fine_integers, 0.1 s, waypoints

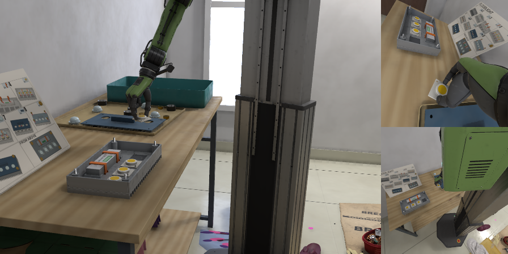R 167 -389 87, -6 4 -100, 99 -8 -6, 19, tips 15 24 124, 15 71 125, 6 45 64, -10 43 56. Base. Camera 1166 619 461, -76 -59 -28, -62 79 2
16671,-38932,8707,-22595,-20758,238,1931,1536,2350,12408,1546,7110,12493,638,4452,6351,-988,4263,5599,0,0,0

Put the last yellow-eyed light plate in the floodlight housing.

16805,-37808,8907,-22512,-20769,222,415,1544,3190,12255,1630,6284,12330,639,4403,6388,-986,4267,5591,1,0,-3
